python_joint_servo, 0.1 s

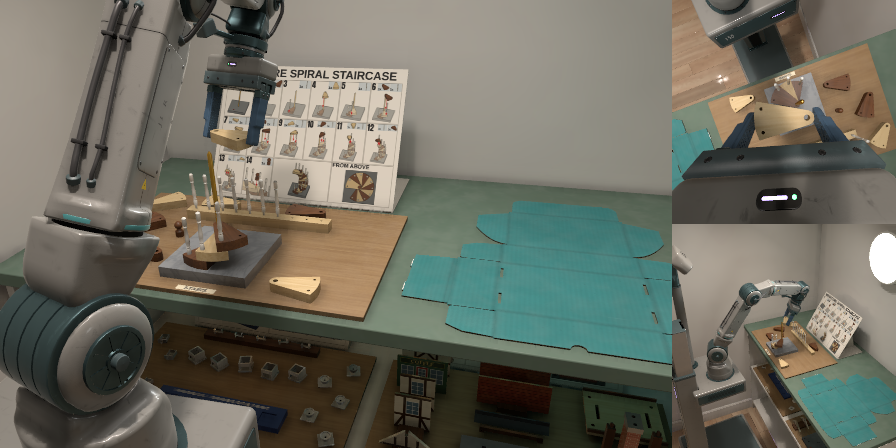R joints 19 27 27 81 -2 97 26, 514 22 237, -39 12 -91, 31 95 -1, 81. Torso joints 472. Camera -319 -363 511, 87 22 -44, 23 -97 -3
arm.servo_j([0.335, 0.468, 0.475, 1.416, -0.031, 1.689, 0.460])
arm.gripper.move(0.081)
torso.move(0.472)

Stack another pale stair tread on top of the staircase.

arm.servo_j([0.339, 0.451, 0.477, 1.443, -0.024, 1.679, 0.460])
arm.gripper.move(0.071)
